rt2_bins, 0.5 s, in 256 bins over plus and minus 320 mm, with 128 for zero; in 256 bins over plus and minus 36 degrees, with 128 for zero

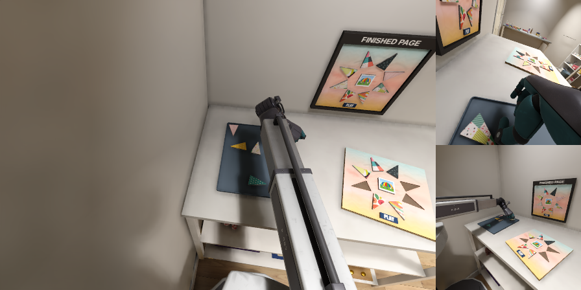R 714 223 47, 32 2 -95, 5 -100 0, 23, tips 16 19 106, 16 77 105, 6 37 87, -9 31 78, -18 32 70. Base. Camera 20 208 770, 55 29 -78, 48 -88 0

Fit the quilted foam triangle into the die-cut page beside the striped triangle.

0 134 148 120 126 115 115 191 128 128 128 128 128 128 128 128 128 128 128 128 128 128 128 128 128 128
